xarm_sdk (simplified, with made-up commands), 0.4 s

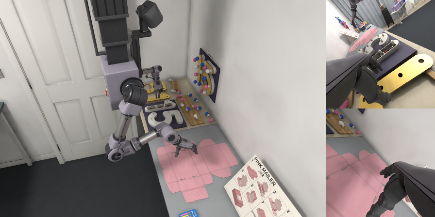R 295 -303 964, 1 -11 -99, 100 8 0, 96, tips 15 -12 123, 26 105 124, 5 106 125, -16 106 122, -40 102 103. L 348 486 859, 0 0 -100, 8 100 0, 65, tips 15 -7 124, 24 -87 126, 5 -87 125, -11 -40 66, -27 -37 60. Base. Camera -111 -1155 2082, 23 74 -63, 95 -31 -2
right.set_servo_cartesian([294.8, -302.9, 964.3, -179.9, 6.5, 94.4])
right.set_gripper_position(850)
right.move_thumb(15.0, -12.1, 123.1)
right.move_index(25.9, 105.4, 124.4)
right.move_middle(5.0, 106.3, 125.3)
right.move_ring(-16.1, 106.2, 121.7)
right.move_little(-39.7, 102.0, 103.2)
left.set_servo_cartesian([348.0, 486.5, 859.4, -179.8, 0.0, 175.5])
left.set_gripper_position(573)
left.move_thumb(14.8, -7.1, 124.4)
left.move_index(24.1, -86.7, 125.7)
left.move_middle(5.0, -87.0, 125.5)
left.move_ring(-11.3, -40.2, 66.0)
left.move_little(-27.0, -37.5, 59.6)
base.move(0.0, 0.0, 0.0)

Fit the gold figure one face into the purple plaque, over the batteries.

right.set_servo_cartesian([295.0, -303.1, 964.6, -179.9, 6.5, 94.4])
right.move_thumb(15.0, -12.0, 123.1)
left.set_servo_cartesian([347.2, 486.2, 836.6, -179.8, 0.0, 175.5])
left.set_gripper_position(574)
left.move_thumb(14.5, -7.0, 124.4)
left.move_index(24.4, -86.5, 125.8)
left.move_middle(5.0, -86.1, 125.5)
left.move_ring(-11.3, -40.2, 65.4)
left.move_little(-27.0, -37.5, 59.5)
base.move(0.1, 0.0, 0.0)
